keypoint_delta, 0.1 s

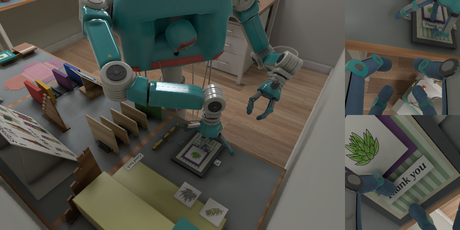R 107 665 552, 0 100 3, 60 -2 80, 26, tips 0 -20 111, 95 0 109, 0 20 111, -96 0 109. L 281 592 625, -56 66 -51, -73 -68 -7, 39, tips 0 26 123, 26 0 123, 0 -26 123, -27 0 123. Camera 691, -2 68 73, 100 3 0

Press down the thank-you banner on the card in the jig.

R495505513504503504510498511t500500499i501500500m500500500r500500499 L500500500503503501496497500t500500500i500500500m500500500r500500500
